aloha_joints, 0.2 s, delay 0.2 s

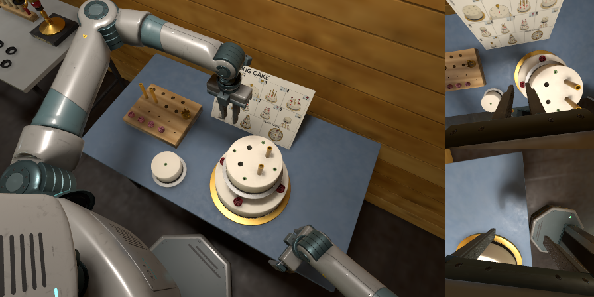R joints 88 53 -124 129 -114 56 -8, 425 -240 151, 0 15 -99, -100 1 0, 128. L joints 101 37 -102 106 97 -82 83, 587 169 360, 0 0 -100, 26 -97 0, 30. Torso joints 785. Base. Camera 231 -172 1116, 30 33 -90, 69 -72 -3
[1.762, 0.638, -1.782, 1.854, 1.689, -1.430, 1.451, 0.24, 1.529, 0.926, -2.160, 2.243, -1.995, 0.969, -0.146, 1.00, 0.785, 0.000, 0.000, 0.000]

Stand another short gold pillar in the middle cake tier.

[1.717, 0.872, -1.838, 1.891, 1.611, -1.389, 1.262, 0.28, 1.528, 0.925, -2.161, 2.242, -1.996, 0.969, -0.145, 1.00, 0.785, 0.000, 0.000, 0.000]
